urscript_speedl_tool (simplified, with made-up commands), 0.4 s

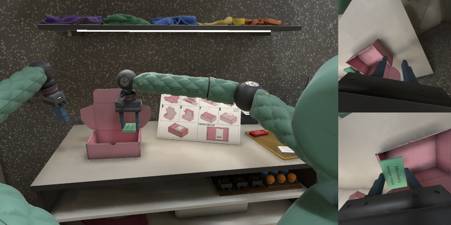R -177 378 933, 0 100 -1, -100 0 0, 54. L -450 324 892, 19 96 19, -77 2 64, 40. Base. Camera 505, 0 32 95, 100 0 0

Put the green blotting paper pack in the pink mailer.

right: speedl(in_tool([0.005, 0.256, 0.052, 0.00, 0.01, -0.17]), a=5)
right: rq_move(137)
left: speedl(in_tool([0.001, 0.000, 0.000, 0.00, 0.00, 0.00]), a=5)
left: rq_move(162)
set_base([0.000, 0.000, 0.000])
